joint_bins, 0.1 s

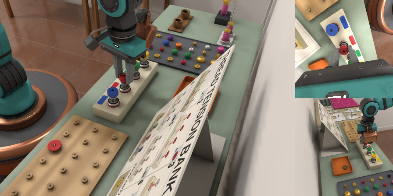R joints -15 1 106 0 72 -81, 640 151 83, 0 0 -100, -100 -10 0, 28. Camera 1079 -226 536, -50 54 -68, 72 70 2

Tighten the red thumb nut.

128 128 128 127 128 169 51
